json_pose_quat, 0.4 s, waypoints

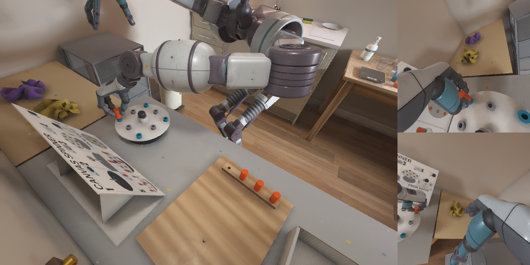R 747 -105 1160, 0 0 -100, 100 0 0, 119, tips 21 -14 152, 30 130 154, 6 130 155. L 847 129 910, 5 -2 -100, -87 50 -5, 12, tips 21 -42 152, 34 -74 154, 8 -74 154. Camera 861 782 1405, -37 -58 -72, -87 48 6
{"right": {"position": [0.747, -0.105, 1.160], "rotation": [0.000, -0.707, -0.707, 0.000], "gripper": 0.119, "thumb": [0.021, -0.014, 0.152], "index": [0.030, 0.130, 0.154], "middle": [0.006, 0.130, 0.155]}, "left": {"position": [0.847, 0.129, 0.910], "rotation": [0.015, -0.500, 0.866, -0.019], "gripper": 0.012, "thumb": [0.021, -0.042, 0.152], "index": [0.034, -0.074, 0.154], "middle": [0.008, -0.074, 0.154]}}

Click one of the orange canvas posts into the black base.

{"left": {"position": [0.846, 0.129, 0.889], "gripper": 0.000, "thumb": [0.023, -0.076, 0.137], "index": [0.030, -0.053, 0.146], "middle": [0.007, -0.055, 0.145]}}
